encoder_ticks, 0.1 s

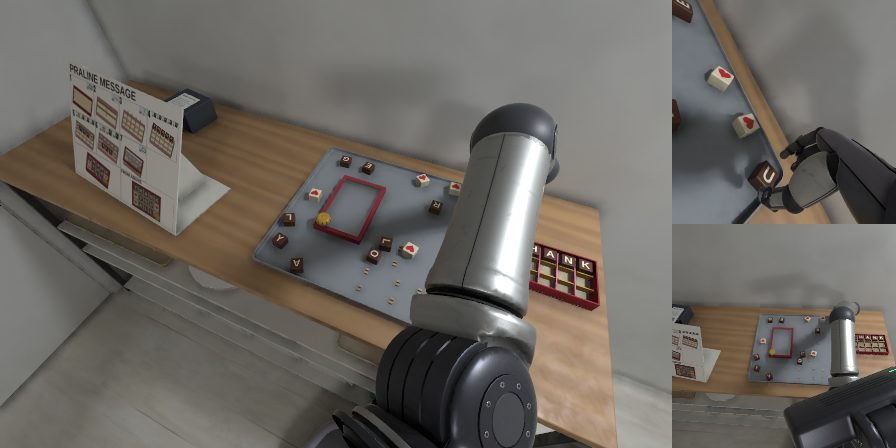R joints 130 61 -62 66 -90 33 88, 219 -727 846, 2 -3 -100, 62 -78 4, 28, tips 13 12 104, 12 67 105, 5 36 62, -8 34 55. Torso joints 759. Base. Head -46 52. Camera 102 -57 1425, 43 -44 -78, -72 -70 0
3525,2744,1346,2798,1023,2428,3052,28,13,12,104,12,67,105,5,36,62,-8,34,55,759,0,0,2048,1526,2635

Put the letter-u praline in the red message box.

3523,2749,1351,2796,1025,2426,3047,26,13,14,104,12,65,105,5,36,62,-8,34,55,759,0,0,2048,1526,2635
